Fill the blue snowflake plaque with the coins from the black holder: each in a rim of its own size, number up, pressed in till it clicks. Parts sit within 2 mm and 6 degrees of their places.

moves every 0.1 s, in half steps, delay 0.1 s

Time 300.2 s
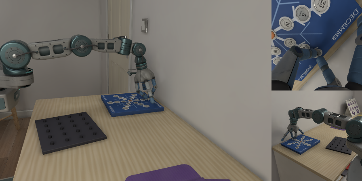C517 R518593517526597504596474514007t500487657i617500644m500513657r381500642e434525488

R500498500t500496501i505500496
R502492500500500498500
R510490502499500494500t500499500
R518494502500500492500t500501500
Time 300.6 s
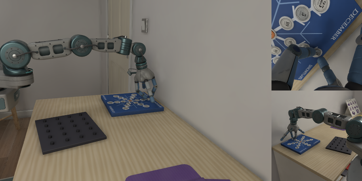C517 R518592517527596504595473513015t500482658i624500638m500516658r376500638e433524489

R519502505502500492500
R512510503t500501500
R498518500
R488530499e495512488
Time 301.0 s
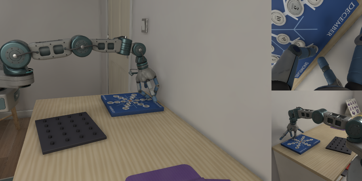C517 R521592517531595504594469513012t500485657i624500638m500516658r376500638e434525489

R486534497
R492528498
Rt500490506
Rt500487507
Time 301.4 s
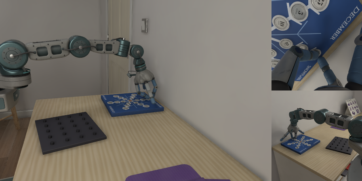C517 R519594517532595505594468513004t500493653i624500638m500516658r376500638e432526487

Rt500485508
R500514500t500470507m500512500
R500500500499500506500t500454505m500524500
R496480499498500510500t500451504m500522500
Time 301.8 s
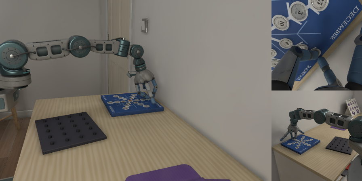C517 R520593517532595505594468513014t500487654i624500638m500521658r376500638e433525487

R490458500498500510500t500457502
R471444493498500510500t500478501
R444436483498500508500t500504500
R416444474498500508500t500517501e447438446
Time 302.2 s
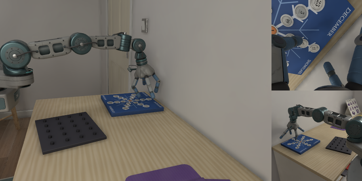C517 R515584516525597503596474513078t500442657i624500638m500539658r376500638e431517486

R402458473498500508500t500517500
R397470474500500508500
R397472476500500508500
R396472471500500510500
